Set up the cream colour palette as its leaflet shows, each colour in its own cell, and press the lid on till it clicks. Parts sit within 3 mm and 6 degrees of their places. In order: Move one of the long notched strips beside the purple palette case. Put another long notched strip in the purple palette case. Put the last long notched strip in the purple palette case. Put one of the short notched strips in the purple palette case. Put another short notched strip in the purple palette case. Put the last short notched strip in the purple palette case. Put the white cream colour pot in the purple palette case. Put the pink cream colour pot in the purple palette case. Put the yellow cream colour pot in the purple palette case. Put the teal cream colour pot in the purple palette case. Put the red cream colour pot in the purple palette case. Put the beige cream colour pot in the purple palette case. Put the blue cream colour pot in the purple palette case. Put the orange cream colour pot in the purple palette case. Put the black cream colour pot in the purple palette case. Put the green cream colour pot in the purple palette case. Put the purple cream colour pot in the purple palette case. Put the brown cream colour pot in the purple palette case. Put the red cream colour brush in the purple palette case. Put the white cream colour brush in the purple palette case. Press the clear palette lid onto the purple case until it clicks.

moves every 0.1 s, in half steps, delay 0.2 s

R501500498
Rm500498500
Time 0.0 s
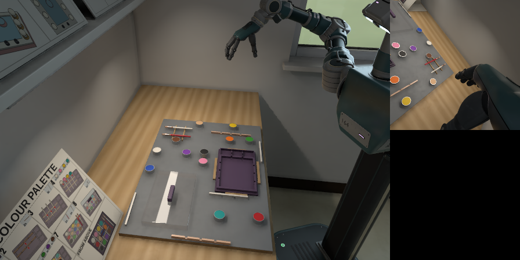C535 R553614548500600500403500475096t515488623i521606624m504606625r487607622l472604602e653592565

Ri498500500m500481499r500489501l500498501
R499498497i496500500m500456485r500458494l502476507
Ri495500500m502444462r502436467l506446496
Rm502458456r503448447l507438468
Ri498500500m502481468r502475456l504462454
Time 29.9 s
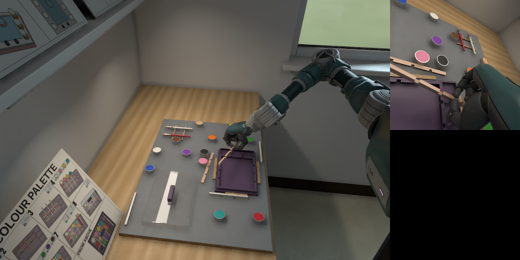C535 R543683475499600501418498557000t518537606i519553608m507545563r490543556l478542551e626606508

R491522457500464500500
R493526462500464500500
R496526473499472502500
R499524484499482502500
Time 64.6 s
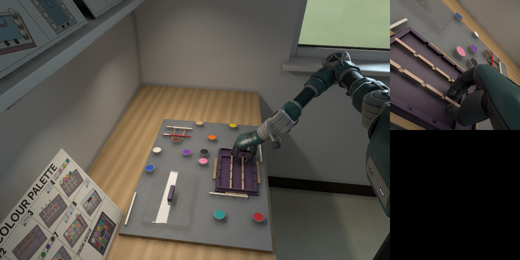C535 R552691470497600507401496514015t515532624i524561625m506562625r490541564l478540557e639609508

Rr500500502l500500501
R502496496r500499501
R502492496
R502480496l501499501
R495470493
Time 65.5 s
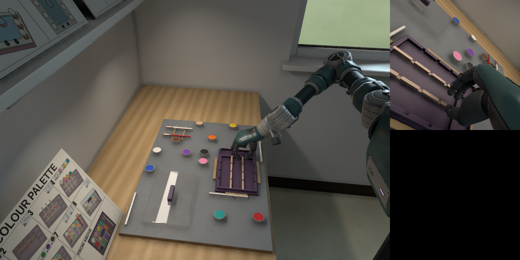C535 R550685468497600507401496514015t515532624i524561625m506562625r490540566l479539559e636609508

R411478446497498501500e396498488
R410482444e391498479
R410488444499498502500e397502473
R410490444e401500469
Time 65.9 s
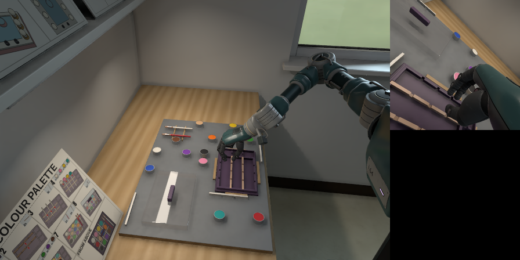C535 R532680458496600506401496513015t515532624i524561625m506562625r490540566l479539559e615609506

R410492444499498502500
R408494443499498502500
R407494445499498502500
R407496445499498502500
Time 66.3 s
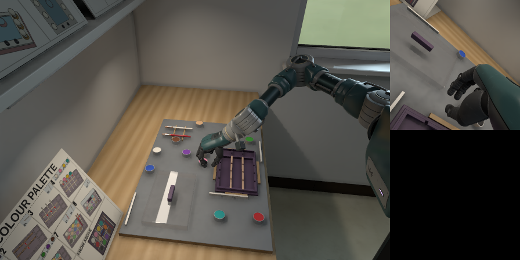C535 R513678447496600505401495512015t515532624i524561625m506562625r490540566l479539559e594610497

R410498444499498502500
R408500443498498504500
R407500445498498504500
R409504445
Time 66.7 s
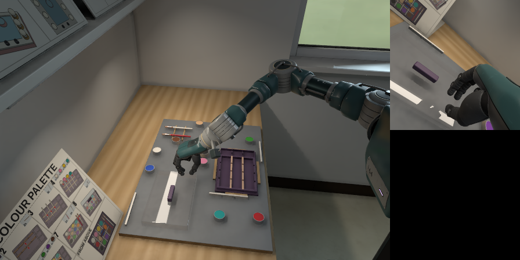C535 R493678436495600504401495510015t515532624i524561625m506562625r490540566l479539559e577611485

R410506444499498502500
R408508443
R407510445498498504500
R412514447
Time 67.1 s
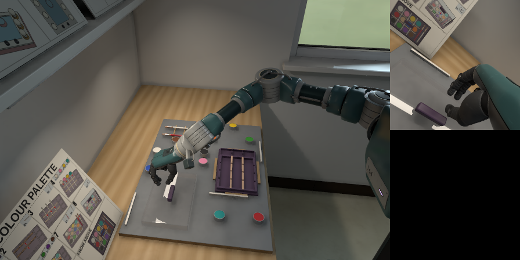C535 R473679425495600503401495509015t515532624i524561625m506562625r490540566l479539559e563613468

R420520454500498504500
R440522464
R464524479
R484518492499500502500
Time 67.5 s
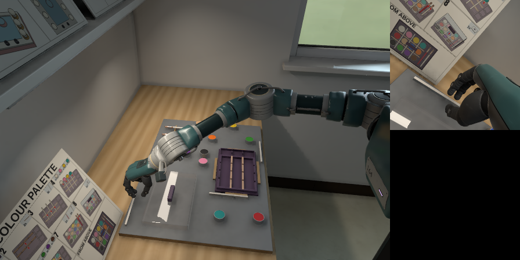C535 R455683414494600502400494508015t515532624i524561625m506562625r490540566l479539559e554618448

R496508498
hold
hold
hold
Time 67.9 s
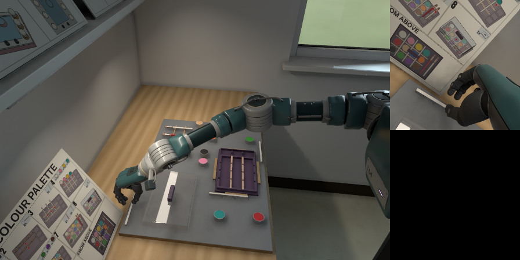C535 R451686413493600502401493507015t515532624i524561625m506562625r490540566l479539559e553620444

R503510499
R503520499
R503528499
R503530499502500501500t500503500i500497500m500497500
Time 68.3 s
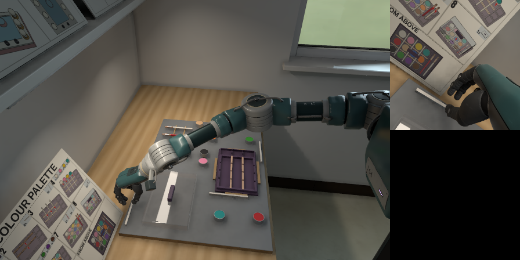C535 R451687413493600502401493508015t515532624i524561625m506562625r490540566l479539559e553621443

R504526497t500505500i500495500m500495500
R504518497m500495500
R503508499t500504500i500495500m500495500
Rt500504500i500495500m500495500
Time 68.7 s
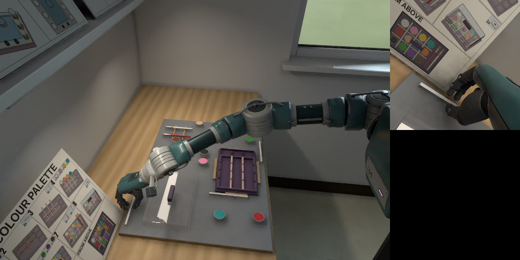C535 R451693413493600502401493507008t515535624i524558625m506558626r490540566l479539559e554624441

Rt500504500i500495500m500495500
Rt500503499i499498499m500498499
Rt501510496i498496498m500496497r500501498l500500499
Rt501516494i498494497m500494496r500500497l500500497
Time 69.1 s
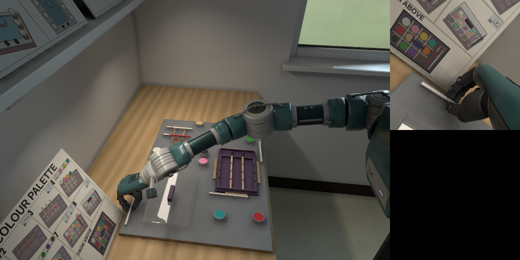C535 R451693413493600502401492507003t515536625i525554626m506554626r490540566l479539559e554624441

Rt502518493i498493497m500493496l501500497
Ri498492497m499492496r500500497
Rr500500497l501501498
Rl500500498
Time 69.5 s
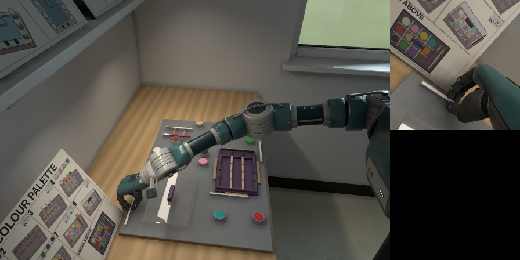C535 R451694413493600502401493507001t515538624i524554625m507554625r490540563l479539557e554624441

Rt501516494r500500497l500500498
R503500499l500500498
R503494499
R503486499r500501498l500501498
R504474497
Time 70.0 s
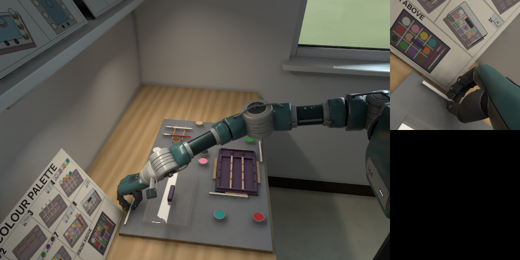C535 R451694413493600502401493507001t515538624i523554625m506554625r491540559l479540554e554624441

R505466498
R504474497r499501498l500501499
hold
hold
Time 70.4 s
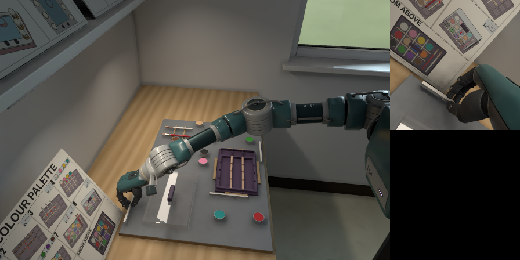C535 R451689413493600502401492507001t515538624i523554625m506554625r491541558l479540552e554621443

Rr500502499l500501499
hold
hold
R505496498
hold
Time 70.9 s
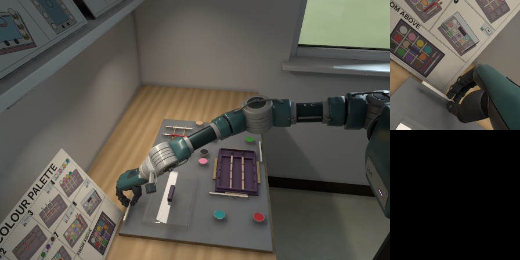C535 R451688413493600502401493507001t515538624i523554625m506554625r490543556l478542551e553621443

hold
hold
R507488499500502500500
R515476501500506500500
R533464510500518500500
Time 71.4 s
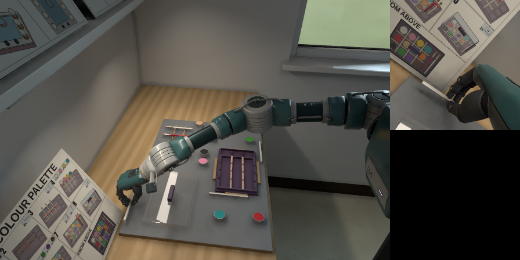C535 R452688413493600502401493508001t515538624i523554625m506554625r490543556l478542551e554621444

R552464516500530500500
R566466521500538500500
R577474522500540500500
R580480524500538500500
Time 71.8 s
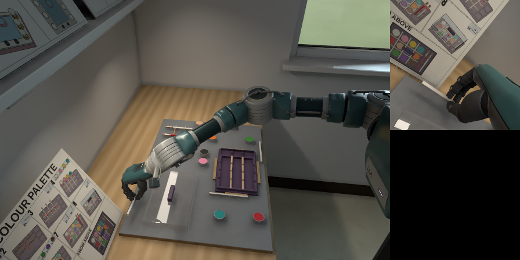C535 R459681416492600503403492523001t515538624i523554625m506554625r490543556l478542551e556615454

R584484526498538499500
R585488527499540497500
R585492527501540498500
R585494527501540498500
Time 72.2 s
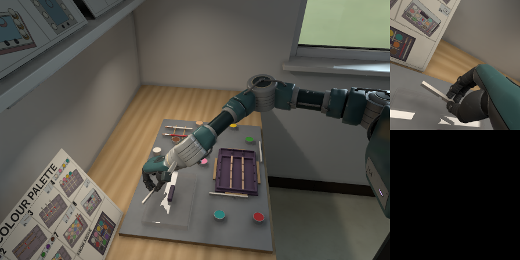C535 R475677421492600504413491549001t515538624i523554625m506554625r490543556l478542551e560611464

R587496528501540498500
R589498529499538497500
R589500529499538497500
R589502529501540498500
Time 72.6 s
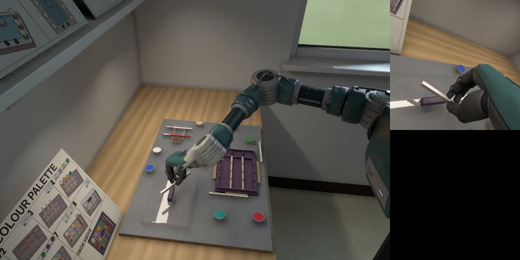C535 R493676427493600506430491571001t515538624i523554625m506554625r490543556l478542551e565611471

R587506528501540498500
R585508527501540498500e513490518
R585510527501540498500e509472514
R584510526501540498500
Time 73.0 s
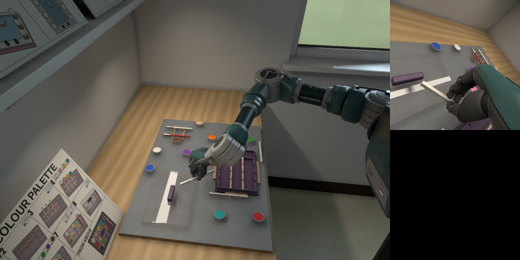C535 R511676433495600507453491588001t515538624i523554625m506554625r490543556l478542551e568611476

R584514526500540496500e508476511
R581518527500540496500
R576520524501540498500t500516495i499492497
R570530521501540498500
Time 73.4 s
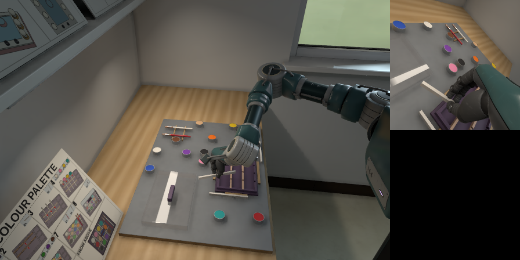C535 R528678439497600509479491597001t515538624i523554625m506554625r490543556l478542551e571606479

R560534518501538498500
R542532511501526498500
R522526505501516498500
R509516500
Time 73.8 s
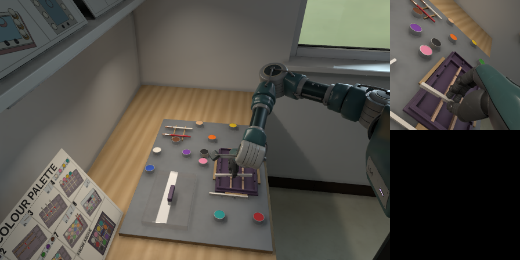C535 R542685443500600510506490599001t514538624i524554625m506554625r490543556l478542551e573613481

Re473418474
hold
Re475414475
Re475414475
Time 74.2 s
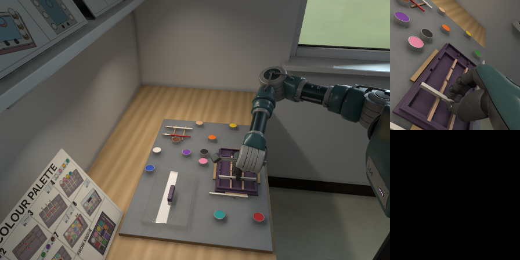C535 R543687444501599510510490599001t514538624i524554625m506554625r490543556l478542551e573614481

Re475414475
hold
R498498499
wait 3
R501502498496504500500t501516494m500493497
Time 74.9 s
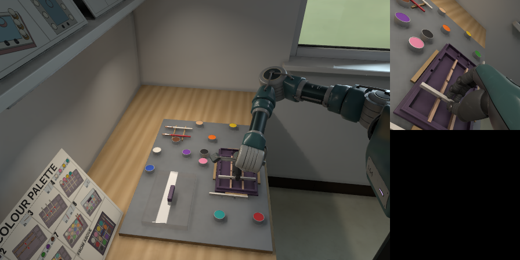C535 R543687444501599510510490599001t514538624i524554625m506554625r490543556l478542551e573614481

R502504501493508501500e504492505
R502506501
R499504497e495482497
R502504496e495484497
R504504497e494484495
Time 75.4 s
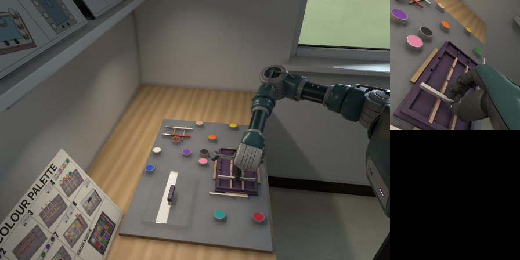C535 R543688444501600507514493599001t515538624i524554625m506554626r490543556l478542551e573612482

Re496488495
R502500501
R502502501e498488499
R500504500e494482495
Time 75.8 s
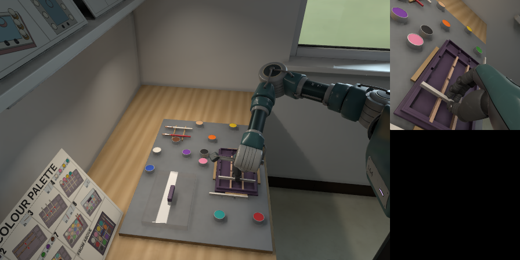C535 R543689444501600507513493599001t515538624i524554625m506554626r490543556l478542551e572609481

R499502497500500500500t502516494m499492496e491482491
R500502496e494488495
R502502496e496494495
R503504499
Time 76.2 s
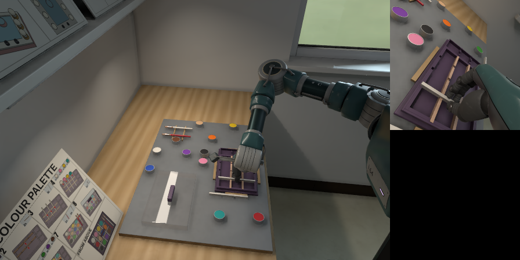C535 R543690444501600507514493599001t515538624i524554625m506554626r490543556l478542551e571606479

hold
hold
hold
hold
